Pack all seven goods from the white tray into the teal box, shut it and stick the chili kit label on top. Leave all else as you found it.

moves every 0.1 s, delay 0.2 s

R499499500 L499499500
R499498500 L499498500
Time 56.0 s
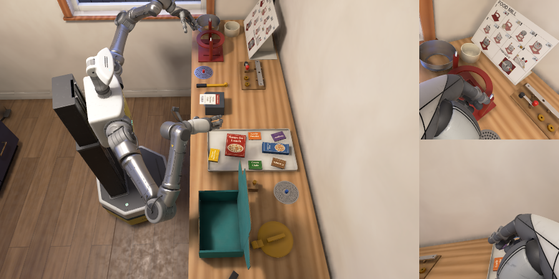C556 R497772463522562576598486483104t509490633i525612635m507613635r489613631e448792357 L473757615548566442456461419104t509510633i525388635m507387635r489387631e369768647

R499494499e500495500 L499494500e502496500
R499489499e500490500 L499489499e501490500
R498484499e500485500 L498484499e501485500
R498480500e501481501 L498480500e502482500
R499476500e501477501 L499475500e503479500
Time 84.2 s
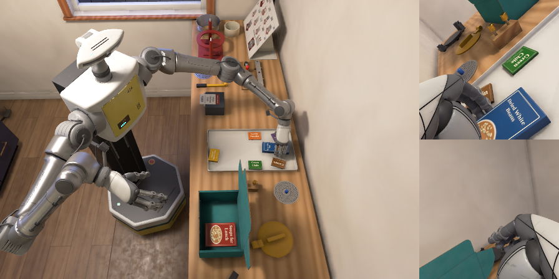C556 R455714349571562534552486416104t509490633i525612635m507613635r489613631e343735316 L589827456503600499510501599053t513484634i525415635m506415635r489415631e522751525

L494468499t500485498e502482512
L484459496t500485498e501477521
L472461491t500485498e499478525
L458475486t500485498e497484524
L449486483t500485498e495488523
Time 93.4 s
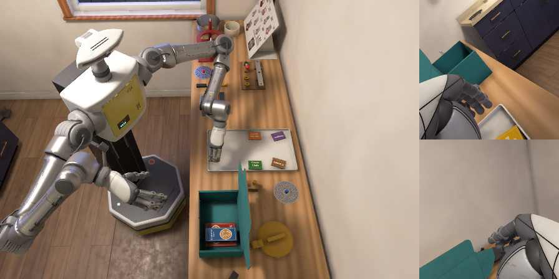C556 R455714349571562534552486416104t509490633i525612635m507613635r489613631e344735316 L505814444499600497515503599085t510500634i525398635m507399636r489398631e514741554

hold
L500499500
L500500501
L499506501
L499514501500501500500
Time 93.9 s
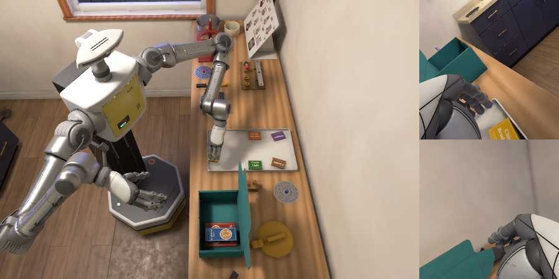C556 R455714349571562534552486416104t509490633i525612635m507613635r489613631e344735316 L505815446498600499515501599085t510500634i525398635m507399636r489398631e514740556

L499521501
L500524501
L499521501
L499515501
hold
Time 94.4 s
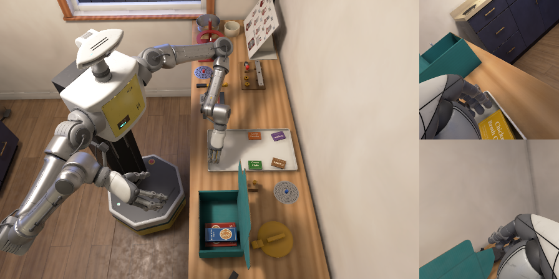C556 R455714349571562534552486416104t509490633i525612635m507613635r489613631e344735316 L505824446498600499516501599085t510500634i525398635m507399636r489398631e513745555

L499502501
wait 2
L500499501m500500499
hold
Lt501497500i500503500m500503500r500503500
Lt501493500i500507500m500506500r500507500
Lt502490500i500510500m500509500r500510500
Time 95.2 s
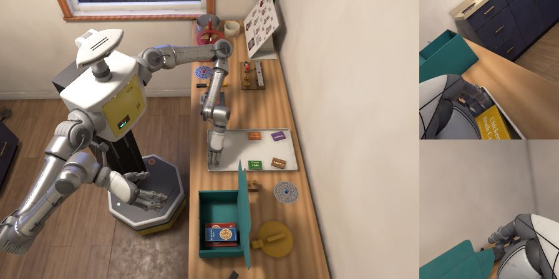C556 R455714349571562534552486416104t509490633i525612635m507613635r489613631e344735316 L505827446498600499516501599085t510500634i525398635m506399635r489398631e512748554

Lt502489500i500511500m500511500r500510500
Lt500498500i499500500m500500501r500504500
Lt500492500i499501500m500499500r500500499
Lt501486500i499502500m500499499r500501500
Lt500486500i500505500m500502499r500501500
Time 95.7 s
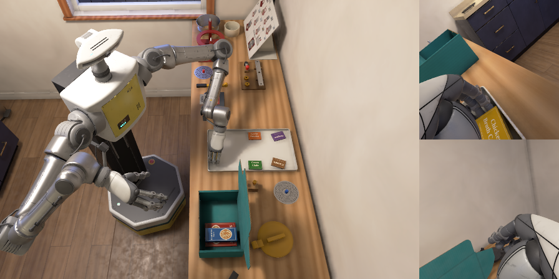C556 R455714349571562534552486416104t509490633i525612635m507613635r489613631e344735316 L505827446498600499516501599071t511495634i525407636m506407636r489407632e512748554

Lt500486500i500509500m500506500
Lt500487500
Lt500487500
Lt500487499m500505499
Lt500486499r500502500
Lt500486499i500507500
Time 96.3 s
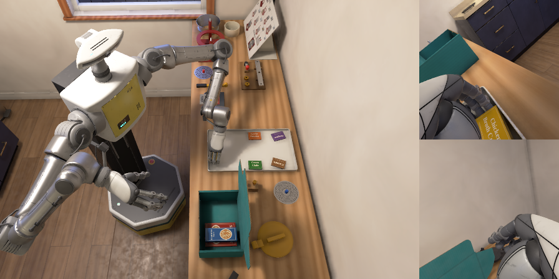C556 R455714349571562534552486416104t509490633i525612635m507613635r489613631e344735316 L505827446498600499516501599069t512492634i525407635m507406635r489406631e512748554

Lt500486500
L499500500t500487500
L499500499t500487499
Lt500486499
Lt500486499r500502500
Lt500486500
L500498501t499486500
L500488501t499486499
L499475499t499486499
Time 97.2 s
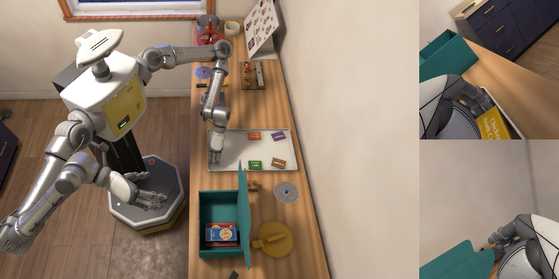C556 R455714349571562534552486416104t509490633i525612635m507613635r489613631e344735316 L505827446498600499516501599069t512492634i525407636m507406635r489406631e513748554

L499463492498500499500t499486499e507477497
L499457483497500498500t499486499e509479491
L500463468495500496500t499486499
L500475456493499494500t499486499
L500481450491499494500t499486499
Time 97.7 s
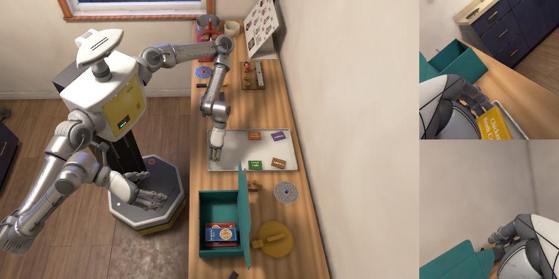C556 R455714349571562534552486416104t509490633i525612635m507613635r489613631e344735316 L505813442499600497516503599069t512492634i525407636m507406635r489406631e515740553

L500482450491499494500t499486499
L499482449492498494500t499486499
L499483449493498494500t499486499
L500484448494498496500t499486500
L501485448496497498500t499486500
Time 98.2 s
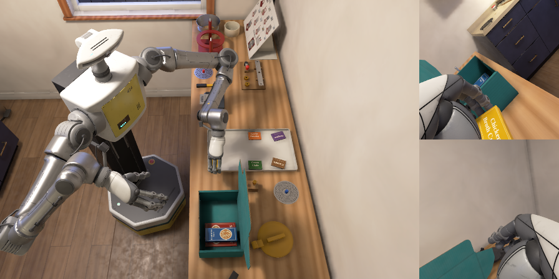C556 R455714349571562534552486416104t509490633i525612635m507613635r489613631e344734316 L506802416510598484515515598069t512492634i525407636m507406635r489406631e519751535

L501486447498497499500t499486499
L501488446500497500500t499486499
L502489445502496502500t499486499
L502489445504496504500t499486499e499485439
L502490445506496506500t499486499e495481437
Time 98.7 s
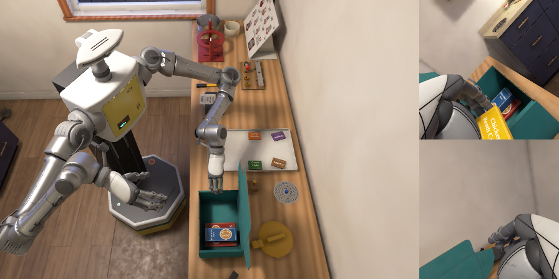C556 R455714349571562534552486416104t509490633i525612635m507613635r489613631e344734316 L507795387514597480511519598069t512492634i525407636m507406635r489406631e522755508

L502492445507495506500t499486499e490479436
L502496445507495507500t499487499
L503502447506495507500t498487499
L502519459505496505500t498486499
L501537472503497503500t498486500
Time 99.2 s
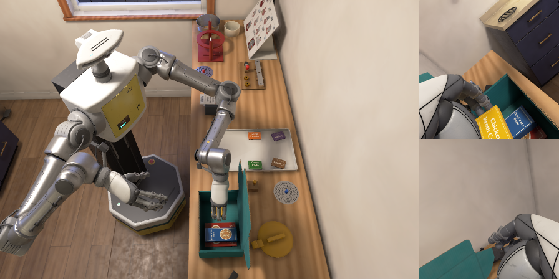C556 R455714349571562534552486416104t509490633i525612635m507613635r489613631e344734315 L507791357504600493502507600069t512492634i525407636m507406635r489406631e518745474

L501549487t498486500
L501551498t498486499
L501544503t498486499
L500532503500500499500t498486499
L499516502t498486499e494506495
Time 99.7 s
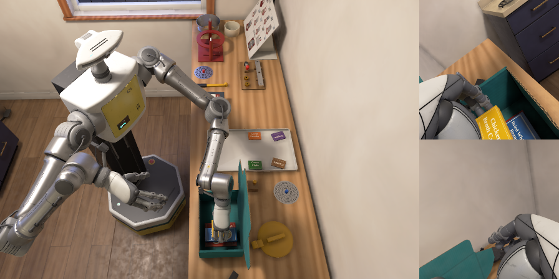C556 R455714349571562534552486416104t509490633i525612635m507613635r489613631e344734315 L508810343498600499497501600069t512492634i525407636m507406635r489406631e507752458

Lt498486499e498499497
Lt498486499
L500499502t498487499
Lt498490500i500505500m500503500
Lt499497500i500502500m500501500r500501500
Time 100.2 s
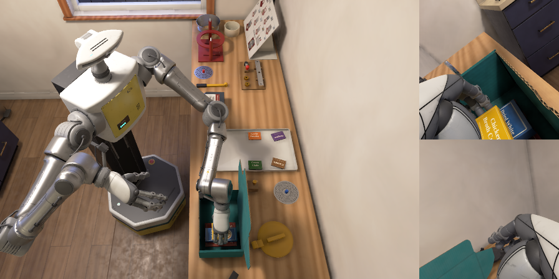C556 R455714349571562534552486416104t509490633i525612635m507613635r489613631e344734315 L508819344498600499497501600069t512492634i525407636m507406635r489406631e505756457

Lt500501500i500499500m500499500r500499500
hold
L499499502i500499500m500499500r500498500
Lt500500501i500499500m500499500
Lt500502500i500497500m500497500r500497500
Lt499505500i500494500m500494500r500495500
Lm500495500r500495500
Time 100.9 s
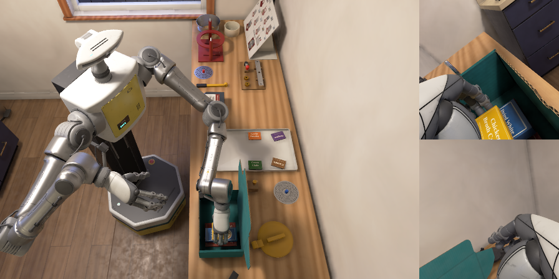C556 R455714349571562534552486416104t509490633i525612635m507613635r489613631e344734315 L508819344498600499497501600074t511494634i525405635m507404635r489404631e505756457

hold
L499497501t500501500
L499489501
L499478502
L500465502
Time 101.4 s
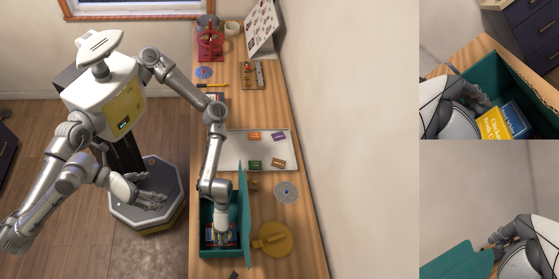C556 R455714349571562534552486416104t509490633i525612635m507613635r489613631e344734315 L508819344498600499497501600084t510499634i525399636m507399635r489399631e505756457

L500458502i499500500
L499463501
L500473501
L499485501
L499494502
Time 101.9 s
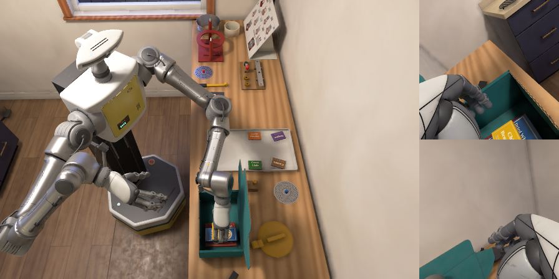C556 R455714349571562534552486416104t509490633i525612635m507613635r489613631e344734315 L508803344499600499497501600084t510499634i525399635m507399635r489399631e509748458

hold
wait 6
Lm500501500
Lt500502500i498497500m499515497r500508499
Lt499506500i495493500m498541480r499535490
Lt499509499i493490499m499548460r500554465
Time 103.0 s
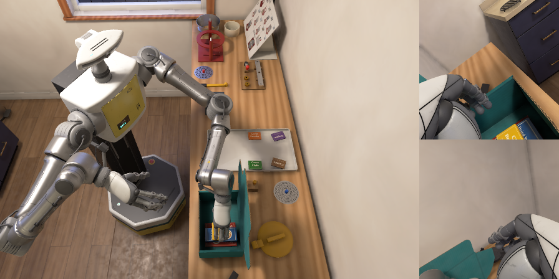C556 R455714349571562534552486416104t509490633i525612635m507613635r489613631e344734315 L508799344498600499497501600084t510499634i524399635m507399635r489399631e509746458

Lt499508499i494493499m501533454r500546447
Lt499505499m501514470r502522454
Lm501504488r501504475
Lm501502493r501500491
hold
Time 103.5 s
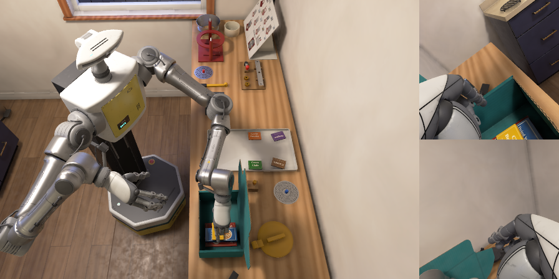C556 R455714349571562534552486416104t509490633i525612635m507613635r489613631e344734315 L508799344498600499497501600074t509509633i517388634m506451587r489457580e509746458

L500498508m500500496
L500497519500501500500
L501495533499502500500e517498528
L502494545499503500500e521498540
L502493553500504500500
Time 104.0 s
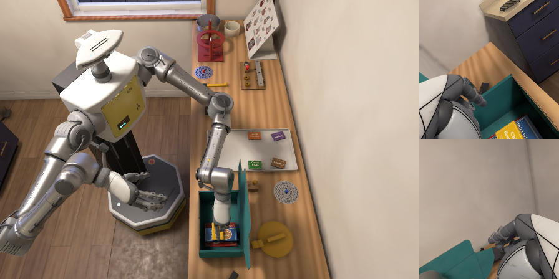C556 R455715349571562534552486416104t509490633i525612635m507613635r489613631e344734315 L508799347499600499498501600073t509510633i516388634m507453580r490457572e511746462

L502493555501504500500
L502493554501504500500
L502494554501504500500
L502494555501504500500
L502493555501504500500
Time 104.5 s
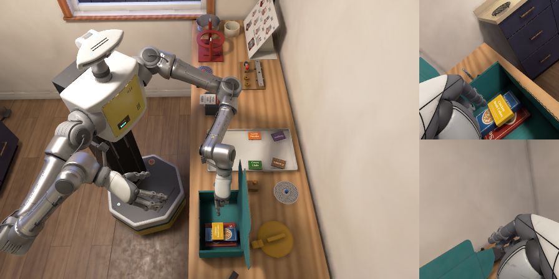C556 R455714349571562534553486416104t509490633i525612635m507613635r489613631e344734316 L509796373500600498504502600073t509510633i516388634m507453580r490457572e522746487

L502493556501504501500
L502493555501504501500
L503494555501503500500e499485550
L503494555501503500500e496483550
L505495555500503500500e493481550
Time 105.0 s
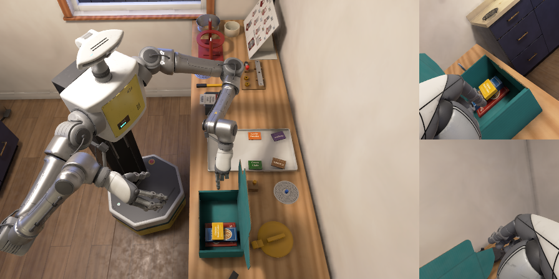C556 R455714349571562534553486416104t509490633i525612635m507613635r489613631e344735316 L511793402500600498511502599073t509510633i516388634m507453580r490457572e525742515

L509498554500501499500
L518502549500497498500
L529508540499493498500
L538515526499489497500
L543521509498486496500
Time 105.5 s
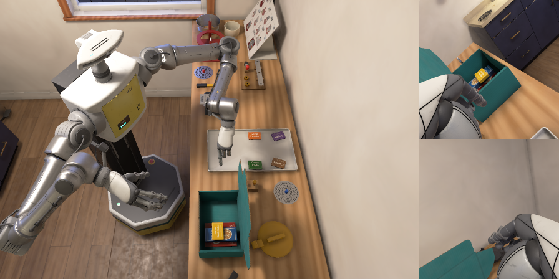C556 R455714349571562534552486416104t509490633i525612635m507613635r489613631e344735315 L516791429503600497512502599073t509510633i516388634m507453580r490457572e520734543

L544523494498484495500
L543524484498483495500
L541524478498482495500
L540523476497482494500
L539522476497483494500
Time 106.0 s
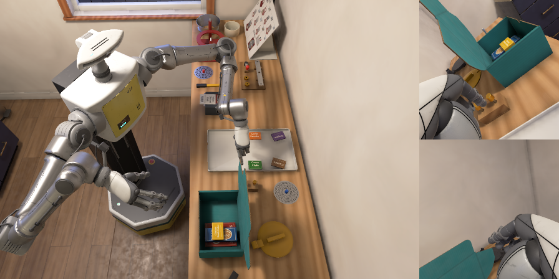C556 R455714349571562534552486416104t509490633i525612635m507613635r489613631e344735315 L538802432510599496487505599073t509510633i516388634m507453580r490457572e518743546

L539522476497484494500
L534520478497485495500
L526515483498488496500
L515509490499493497500
L506504496499497498500
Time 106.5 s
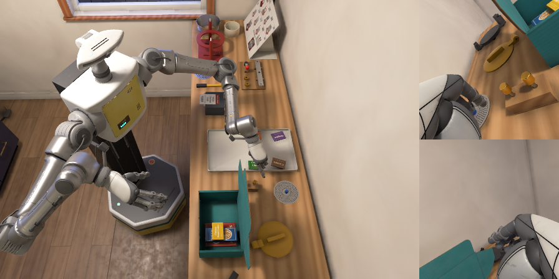C556 R455714349571562534552486416104t509490633i525612635m507613635r489613631e344735315 L560814420519598496459511590073t509510633i516388634m507453580r490457572e517761530

hold
hold
hold
hold
hold
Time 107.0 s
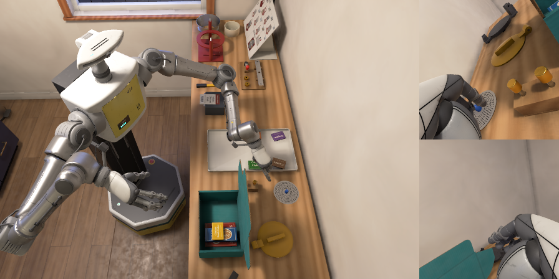C556 R455714349571562534552486416104t509490633i525612635m507613635r489613631e344735315 L564817417521598496453513587073t509510633i516388634m507453580r490457572e516765526

L500498500
L500498500
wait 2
L499509501
L499518501
L500521501e495509495
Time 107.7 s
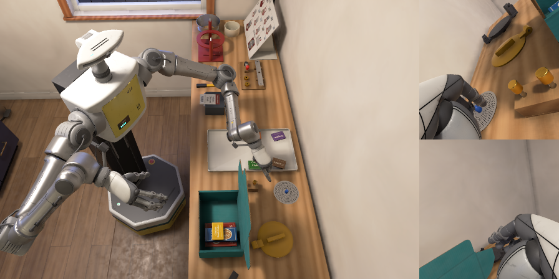C556 R455714349571562534552486416104t509490633i525612635m507613635r489613631e344735315 L564817417521598496453513587073t509510633i516388634m507453580r490457572e517765526

L500517502e496507496
L499510506e497505501
L498503510e498502506
L499502514e498500510
L500501515
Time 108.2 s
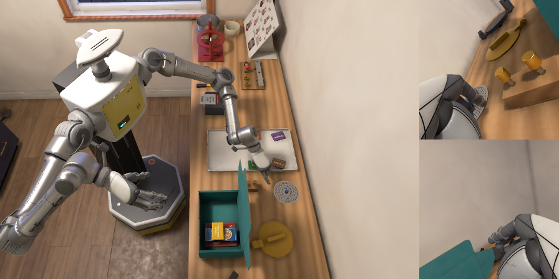C556 R455714349571562534552486416104t509490633i525612635m507613635r489613631e344735316 L564825417521598497453513587074t509511633i516388634m507453580r490457572e515769525

L500501515
L500501514
L500501514
L500501512t500499500
L500501509
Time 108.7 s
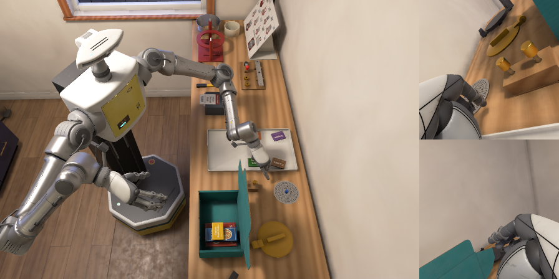C556 R455714349571562534552486416104t509490633i525612635m507613635r489613631e344735316 L564825424521598497453513587074t509511633i516388634m507453580r490457572e514768531

hold
hold
Lt500499500
L499500501t501494502i500502501
L499492502499501500500t501491502i500505501
L499484504499502501500t502488501i500508501
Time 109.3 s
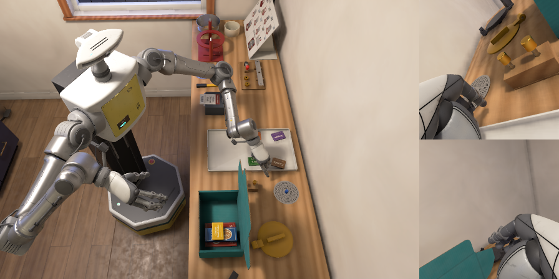C556 R455714349571562534552486416104t509490633i525612635m507613635r489613631e344735316 L564825427521598497453513587074t509510633i516388634m507453580r490457572e513767533

L498484507500505502500t502489500i500509500
L496490510501508504500t502492500i500510500
L495496511501510505500t502492497i500510498
L496498511501510505500t502491494i500510495
L497498511501510505500t503490490i500510491
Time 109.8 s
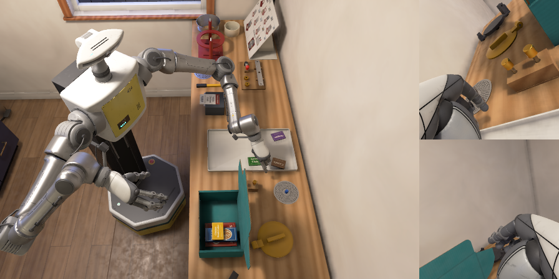C556 R455714349571562534552486416104t509490633i525612635m507613635r489613631e344735316 L563820429518598496459511591053t511496634i516400635m507453580r490457572e515760537

L497498511501510505500t503491491i500510490
L496499511502510505500t501496495i500504495
L495499511502510505500t501498497i500503497
L495498511502510505500t500499499
L496498511502510505500i500502499e505481497
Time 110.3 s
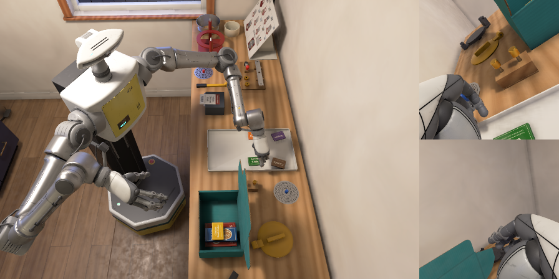C556 R455714349571562534552486416104t509490633i525612635m507613635r489613631e344735316 L561820435509600496476506597031t514482623i517417625m507453580r490457572e519749540

L496499511502510505500t499500503i500502499e505487494
L496498510501509505500t500496501i501506499m500500498r500499498e503492496
L496498510501508504500t500501500i500501500m500500501r500499500
L496499508501507503500t500497499i500502500m500500499r500500499
L498499505501504502500t500501499i499497501m500500501r500500501
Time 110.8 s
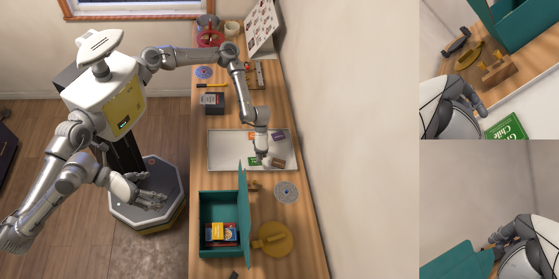C556 R455714349571562534552486416104t509490633i525612635m507613635r489613631e344735316 L559820440500600498494502600028t514481624i517420623m507453580r490457571e521740539

Lt500500499
hold
L499499500i500499500
hold
hold
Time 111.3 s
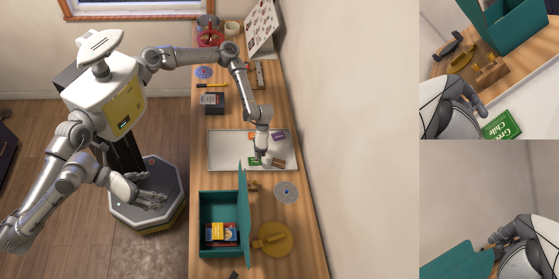C556 R455714349571562534552486416104t509490633i525612635m507613635r489613631e344735316 L558820442497600499500501600028t515480622i516419624m507453580r490456571e521740539

L498499501
hold
hold
L499500501
hold
hold
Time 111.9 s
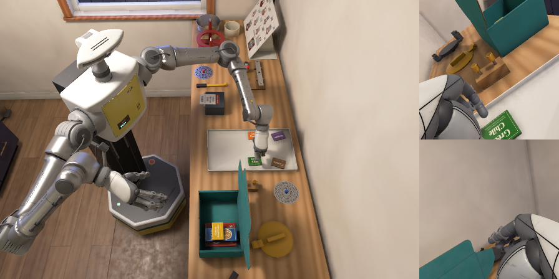C556 R455714349571562534552486416104t509490633i525612635m507613635r489613631e344735316 L558819442497600499500501600028t515480622i516419624m507453580r490456571e521740539

L499503497500498500500t499503502i499497502
L499508493500496500500t499506505i500494505
L499515491500496500500
L499520493500496500500
L499519497
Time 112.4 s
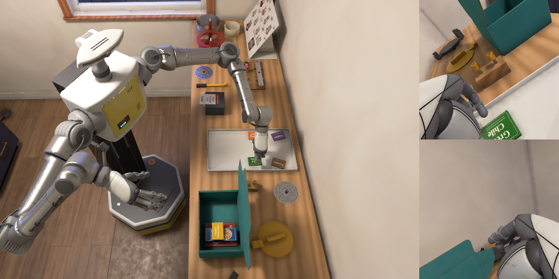C556 R455714349571562534552486416104t509490633i525612635m507613635r489613631e344735316 L558821441496600500497500600033t514483624i516415626m507453580r490456571e521741538

L499513500
L499506501
hold
hold
L499501501
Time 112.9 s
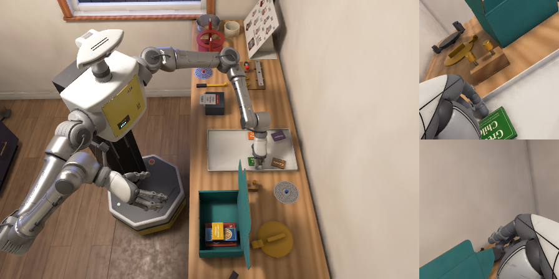C556 R455714349571562534552486416104t509490633i525612635m507613635r489613631e344735316 L558829438496600499494500600037t513486627i516413629m507453580r490456571e521746535

Lt501498498i500501498
Lt501495495i500504495
Li500505495
Li500505497
Lt500499499i500505499
Lt500499500i500505500
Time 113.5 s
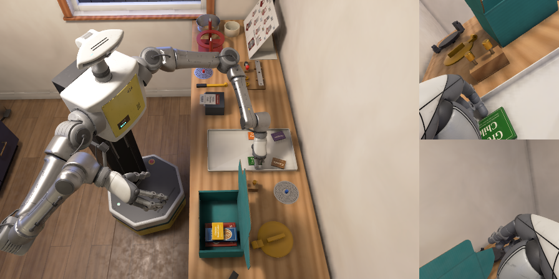C556 R455714349571562534552486416104t509490633i525612635m507613635r489613631e344735316 L558830438496600499494500600031t514482623i517417624m507453580r490456571e521746535

Lt500498500i500505500
Lt501497500i501505500
Lt500499501i500501500
Lt500496500i501503499m500500499r500500499
Lt500495500i500504499m500500496r500500497
